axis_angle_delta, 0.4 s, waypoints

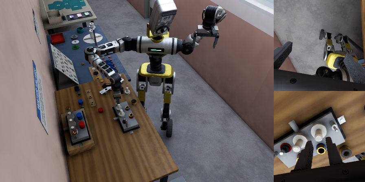R 427 -239 987, 0 0 -100, -97 -22 -1, 28. L 274 296 1380, 0 0 -100, 0 -100 0, 110. Base. Camera 1439 64 2097, -71 -12 -70, -14 99 -3

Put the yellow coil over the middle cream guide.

right position: -4.2 4.0 1.8; rotation: -0.01 0.02 1.00 11.9; gripper: 6.2
left position: 0.0 0.0 0.0
base: 0.0 0.0 0.0
